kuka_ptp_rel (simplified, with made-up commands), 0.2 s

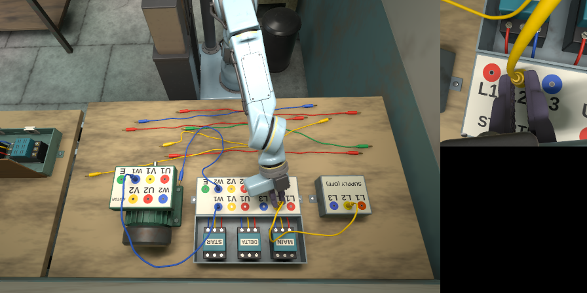R joints 102 23 22 95 -6 27 -21, 140 -611 97, 22 -63 -75, -94 -33 1, 10. Torso joints 292. Base. Camera 13 -753 779, -3 40 -92, 100 -1 -4

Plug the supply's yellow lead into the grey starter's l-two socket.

PTP_REL {A1 0.03, A2 0.18, A3 0.00, A4 0.54, A5 0.22, A6 -0.82, A7 0.12}
GRIP(0.0)
